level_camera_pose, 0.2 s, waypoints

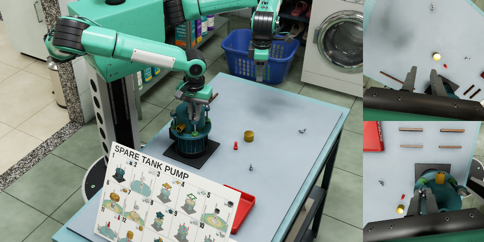R 8 907 1187, -1 100 1, -93 -1 35, 12. L 249 864 1363, 0 100 0, -16 0 -99, 30. Base. Camera 1123, -2 61 79, 100 4 0
R502727547499600501407499535012 L562716591500600500484500401030 B500500500

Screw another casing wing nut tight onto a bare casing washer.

R502727547499600501433498575007 L562716591501600500484500401030
